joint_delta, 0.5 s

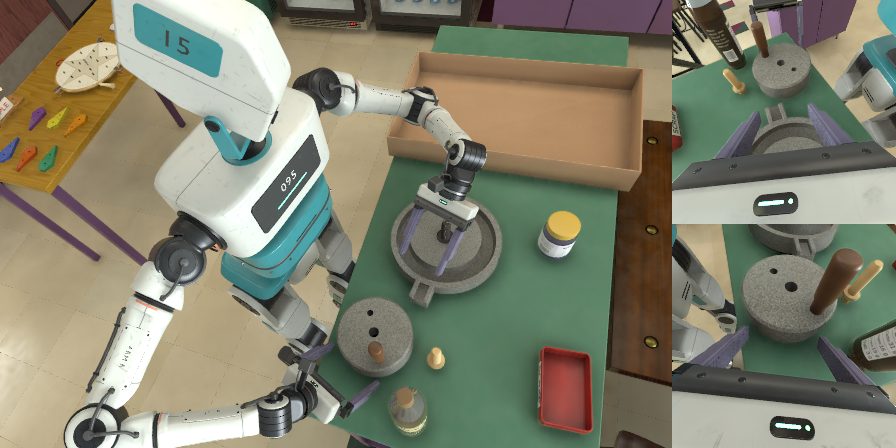R joints 40 79 -67 120 -74 43 -61, 350 -195 30, 10 66 -74, 99 -15 0, 128. L joints 34 44 -33 114 -88 83 -47, 389 86 123, -7 -69 -72, -99 10 0, 88. Torso joints 398. Base. Camera 621 -327 1083, -41 35 -84, 83 54 -18

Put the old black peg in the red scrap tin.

R501500500501499501501500 L338674717471695480374466 B500500500
